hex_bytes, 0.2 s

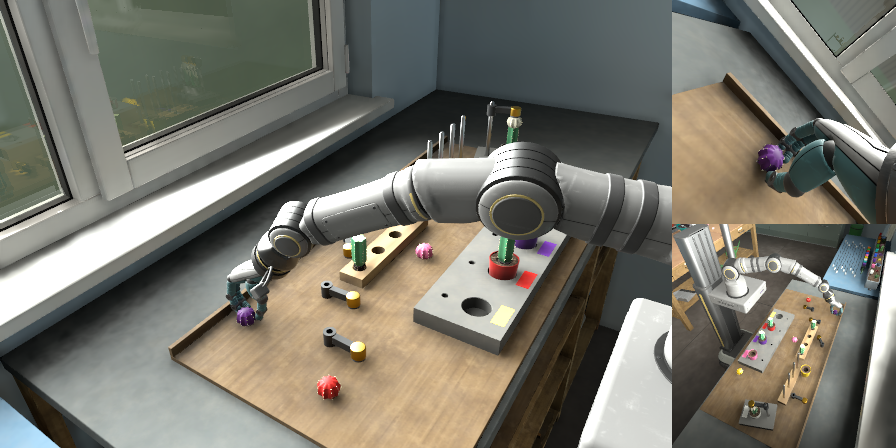R -172 591 712, 0 100 0, -82 0 58, 22, tips 13 22 104, 20 58 105, 6 54 103. Base. Camera 615, -3 52 86, 100 5 0

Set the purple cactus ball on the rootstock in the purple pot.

8098017EF800800800EDC800800800800800800800800800800800800
